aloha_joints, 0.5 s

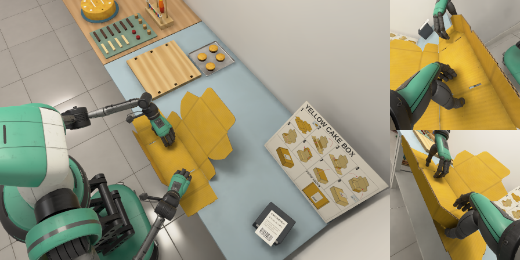R joints 3 33 -14 127 45 -56 -15, 442 -108 794, 20 20 -96, 69 66 28, 64, tips 16 7 124, 21 85 125, 4 86 125, -13 86 121, -28 88 109. L joints 29 29 -20 102 64 -85 -49, 472 132 777, 0 0 -100, -22 98 0, 62, tips 15 -8 124, 21 -85 125, 4 -85 125, -12 -86 122, -27 -88 109. Torso joints 209. Base. Camera 330 -482 1965, 22 43 -88, 88 -47 -1
[0.498, 0.503, -0.341, 1.786, 1.112, -1.490, -0.861, 0.65, 0.015, -0.008, 0.124, 0.021, -0.085, 0.125, 0.004, -0.085, 0.125, -0.012, -0.086, 0.122, -0.027, -0.088, 0.109, 0.059, 0.584, -0.239, 2.208, 0.784, -0.974, -0.258, 0.66, 0.016, 0.007, 0.124, 0.021, 0.085, 0.125, 0.004, 0.086, 0.125, -0.013, 0.086, 0.121, -0.028, 0.088, 0.109, 0.209, 0.000, 0.000, 0.000]

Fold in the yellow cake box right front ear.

[0.507, 0.498, -0.369, 1.757, 1.077, -1.493, -0.855, 0.66, 0.015, -0.008, 0.124, 0.020, -0.087, 0.125, 0.004, -0.087, 0.127, -0.012, -0.086, 0.122, -0.027, -0.088, 0.109, 0.377, 0.383, -0.510, 2.051, 0.540, -1.264, -0.073, 0.65, 0.015, 0.009, 0.124, 0.021, 0.085, 0.125, 0.004, 0.086, 0.125, -0.013, 0.087, 0.121, -0.027, 0.088, 0.109, 0.208, 0.000, 0.000, 0.000]
